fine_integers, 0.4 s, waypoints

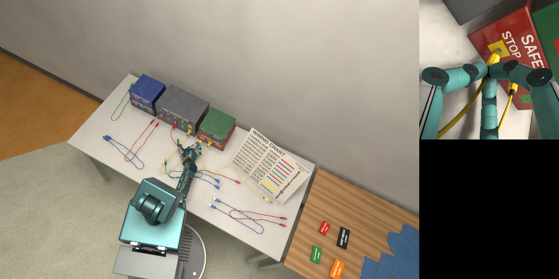R 650 -67 840, 89 -32 -34, -13 -87 47, 4, tips 0 -11 151, 8 5 150, -9 5 151. Base. Camera -154 -141 2449, 47 0 -88, 15 -99 8
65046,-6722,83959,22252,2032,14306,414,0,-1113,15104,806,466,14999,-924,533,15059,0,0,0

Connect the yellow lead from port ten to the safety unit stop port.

65135,-6798,84302,22356,2101,14204,76,0,-866,14932,394,258,14826,-428,236,14867,-4,0,-1
